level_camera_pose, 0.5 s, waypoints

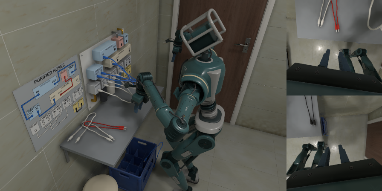R 247 711 1580, -16 99 4, 24 0 97, 28. L -23 716 936, -17 98 10, 51 0 86, 28. Base. Camera 1763, 1 56 83, 100 -1 0
R562678645484599504524500597028 L494679484483598510551500586028 B500500500

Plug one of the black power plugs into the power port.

B500421501
